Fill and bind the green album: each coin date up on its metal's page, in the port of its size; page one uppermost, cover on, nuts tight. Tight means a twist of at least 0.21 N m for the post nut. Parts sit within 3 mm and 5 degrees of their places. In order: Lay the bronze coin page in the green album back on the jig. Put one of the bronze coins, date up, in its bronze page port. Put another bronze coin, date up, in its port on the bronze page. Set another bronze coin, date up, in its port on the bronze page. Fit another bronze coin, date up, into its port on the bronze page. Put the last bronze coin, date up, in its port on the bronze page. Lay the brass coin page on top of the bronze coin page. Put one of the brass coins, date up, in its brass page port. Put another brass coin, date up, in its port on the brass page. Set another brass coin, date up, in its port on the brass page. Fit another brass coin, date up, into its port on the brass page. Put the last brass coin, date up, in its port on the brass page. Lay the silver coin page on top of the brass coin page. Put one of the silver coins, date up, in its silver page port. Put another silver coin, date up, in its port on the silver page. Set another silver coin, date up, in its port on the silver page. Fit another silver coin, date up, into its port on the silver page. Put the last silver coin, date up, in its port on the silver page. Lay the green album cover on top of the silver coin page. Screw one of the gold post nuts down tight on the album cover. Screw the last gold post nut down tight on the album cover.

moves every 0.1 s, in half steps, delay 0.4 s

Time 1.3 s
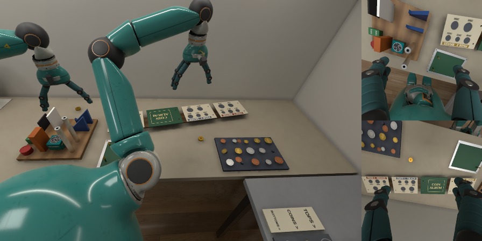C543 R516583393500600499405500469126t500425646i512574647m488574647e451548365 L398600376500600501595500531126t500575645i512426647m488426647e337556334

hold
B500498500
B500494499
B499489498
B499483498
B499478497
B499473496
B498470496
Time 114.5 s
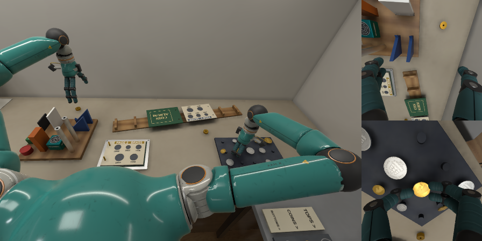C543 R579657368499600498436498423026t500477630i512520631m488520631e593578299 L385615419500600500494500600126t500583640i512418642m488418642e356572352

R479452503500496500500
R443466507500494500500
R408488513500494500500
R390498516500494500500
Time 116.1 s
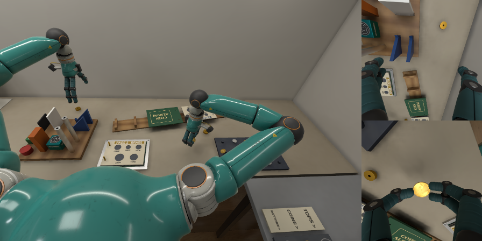C543 R519648375500600498449499414026t500477630i512520631m488520630e584588340 L385615419500600500494500600126t500583640i512418642m488418642e356572352

R394500460500492500500
R394500460500492500500
R395500461498492501500
R396500463500494503500
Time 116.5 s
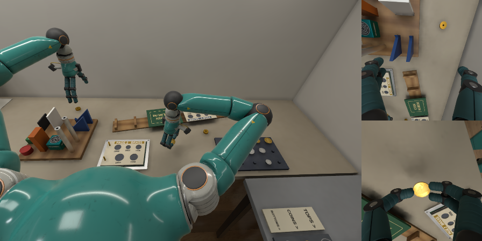C543 R495648370500600499454499411026t500477630i512520631m488520630e569591359 L385615419500600500494500600126t500583640i512418642m488418642e356571352

R405502466501494502500
R430514474
R457524484498496501500
R482528492
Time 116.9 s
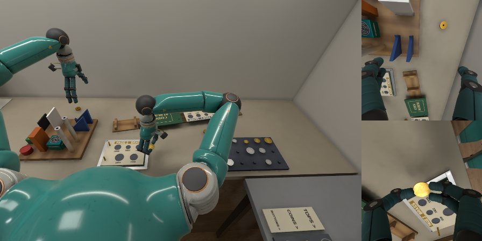C543 R472648362500600498459498409026t500477630i512520631m488520630e546591373 L385615419500600500494500600126t500583640i512418642m488418642e356571352

R496524498
R500514500
hold
hold
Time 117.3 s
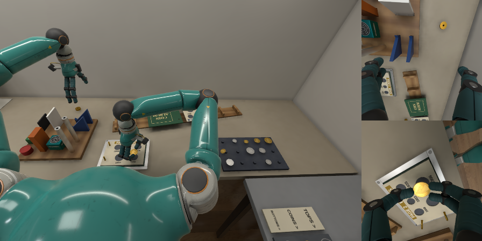C543 R457651356500600498462499407026t500477630i512520631m488520630e528593378 L385615419500600500494500600126t500583640i512418642m488418642e356571352

hold
hold
R501510502501500502500e502496499
R503518503e508504501
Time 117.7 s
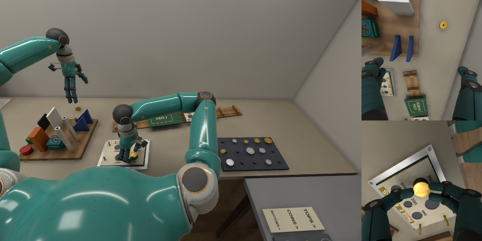C543 R456654356499600498463498407026t500477630i512520631m488520630e528595378 L385615419500600500494500600126t500583640i512418642m488418642e356571352

R503520503 Le502496499
R501518502
R500512500
R500508500t500504498i500497499m500497499
Rt500502500i500499500m500499500
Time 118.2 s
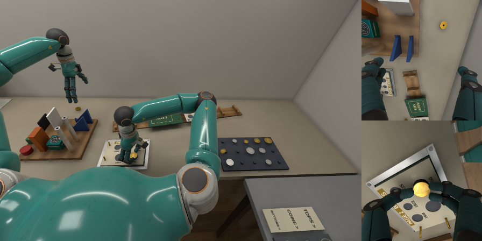C543 R456657356499600499463498407026t500477630i512520631m488520630e528595378 L385615419500600500494500600126t500583640i512418642m488418642e356572352

Rt500499500i500501500m500501500
Rt500497500i500502500m500502500
Rt500496500i500504500m500504500
Rm500503500
